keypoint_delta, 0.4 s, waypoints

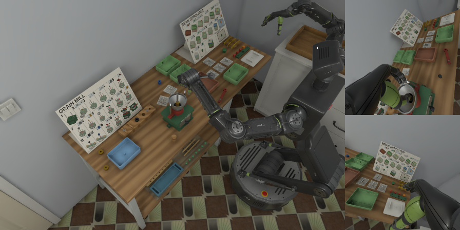R 586 971 1341, -19 97 -16, -62 0 78, 96, tips 15 -12 123, 21 106 124, 4 106 125, -13 107 122, -28 104 102. L 69 1022 906, -1 100 -1, 14 -1 -99, 35, tips 15 -22 124, 23 -72 125, 6 -71 125, -10 -40 66, -21 -39 60. Base. Camera 1287, -1 81 59, 100 1 0

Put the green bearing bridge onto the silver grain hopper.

R500500500500500500500500500 L525505501476499498526499503t500500500i500500500m500500500r500500500l500500500 B500500500
